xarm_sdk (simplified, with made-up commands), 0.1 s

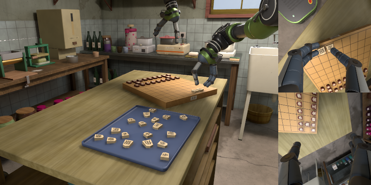R 745 -200 250, 26 0 -96, 96 -11 26, 126, tips 0 -75 146, 12 74 147, -12 74 147. L 451 -31 73, 8 20 -98, 64 74 20, 29, tips 0 24 146, 12 -22 146, -12 -22 147. Base. Camera 81 911 349, 58 -75 -31, -79 -61 -1
right.set_servo_cartesian([744.8, -200.5, 249.6, 164.8, -1.9, 84.0])
right.set_gripper_position(850)
right.move_thumb(0.0, -74.9, 145.6)
right.move_index(11.5, 73.7, 146.7)
right.move_middle(-11.5, 73.6, 146.7)
left.set_servo_cartesian([451.3, -30.9, 72.9, 168.4, -4.2, 139.8])
left.set_gripper_position(196)
left.move_thumb(0.0, 24.2, 145.5)
left.move_index(11.5, -21.5, 146.5)
left.move_middle(-11.5, -22.4, 146.6)
base.move(0.0, 0.0, 0.0)

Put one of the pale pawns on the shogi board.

right.set_servo_cartesian([744.8, -200.2, 249.6, 164.8, -1.8, 84.0])
left.set_servo_cartesian([444.9, 14.8, 75.8, 169.5, -3.6, 144.4])
left.set_gripper_position(206)
left.move_thumb(0.0, 24.4, 145.5)
left.move_index(11.5, -22.5, 146.8)
left.move_middle(-11.5, -22.7, 146.6)
base.move(0.0, -0.1, 0.0)
